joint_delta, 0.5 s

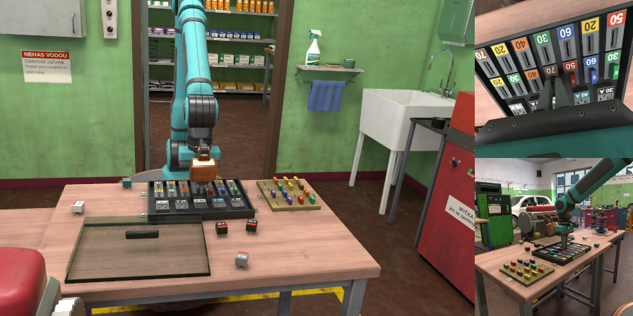R joints 27 -1 126 0 54 0, 518 -231 40, 0 0 -100, 45 90 0, 7. Camera 1367 -803 532, -72 60 -36, 62 78 7

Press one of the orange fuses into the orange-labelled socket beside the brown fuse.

R498494493500514502515
